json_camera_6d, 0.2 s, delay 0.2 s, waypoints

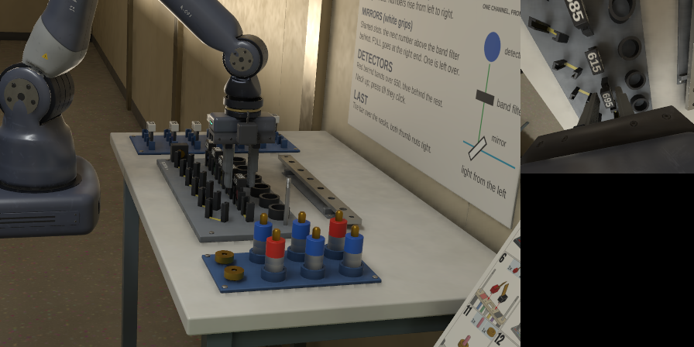R -37 12 1465, -5 96 29, 96 -3 28, 31. Base. Camera 505, 6 -95 -29
{"arm": {"position": [-0.037, 0.012, 1.465], "rotation": [-0.272, -0.290, 0.917, 0.961, -0.028, 0.276], "gripper": 0.031}, "base": [0.000, 0.000, 0.000]}

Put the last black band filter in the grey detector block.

{"arm": {"position": [-0.034, -0.048, 1.475], "rotation": [-0.275, -0.297, 0.914, 0.960, -0.027, 0.280], "gripper": 0.031}, "base": [0.000, 0.000, 0.000]}
